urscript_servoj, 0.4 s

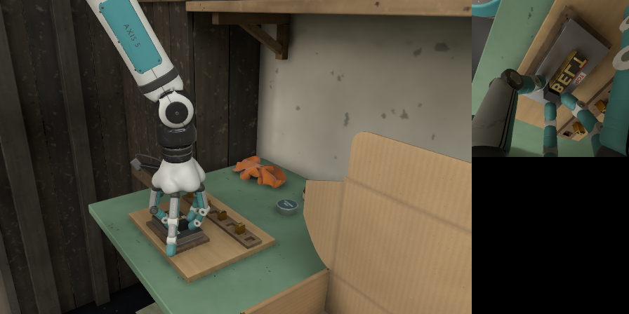R joints -5 48 105 6 25 0, 574 60 60, 3 4 -100, 100 0 3, 31, tips 0 -24 147, 111 -36 131, 14 19 147, -13 18 146, -109 -36 132. Torso joints 781. Camera 493 -635 478, 25 90 -36, 96 -27 2
servoj([-0.0933, 0.8399, 1.8300, 0.0999, 0.4392, 0.0025])
rq_move(206)
set_thumb([0.000, -0.024, 0.147])
set_index([0.111, -0.036, 0.131])
set_middle([0.014, 0.019, 0.147])
set_ring([-0.013, 0.018, 0.146])
set_little([-0.109, -0.036, 0.132])
set_torso([0.781])

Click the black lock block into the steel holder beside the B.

servoj([-0.0928, 0.8223, 1.8349, 0.0973, 0.4517, 0.0047])
set_thumb([0.000, -0.023, 0.146])
set_index([0.113, -0.036, 0.130])
set_little([-0.113, -0.037, 0.129])
